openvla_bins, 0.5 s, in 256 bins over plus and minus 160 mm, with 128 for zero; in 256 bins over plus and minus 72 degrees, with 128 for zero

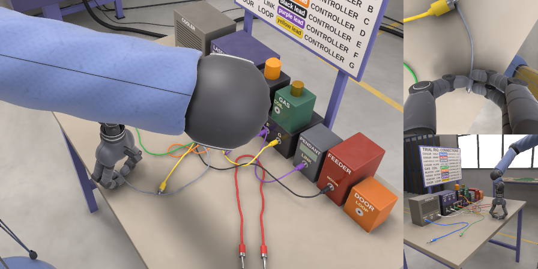R -230 119 1112, -7 66 74, -63 55 -55, 5, tips 0 -16 159, 15 10 160, -15 13 160. Base. Camera 874, 0 -71 -70

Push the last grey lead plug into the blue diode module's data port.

128 128 128 128 128 128 0 128 132 124 128 124 125 128 124 125 128 128 128
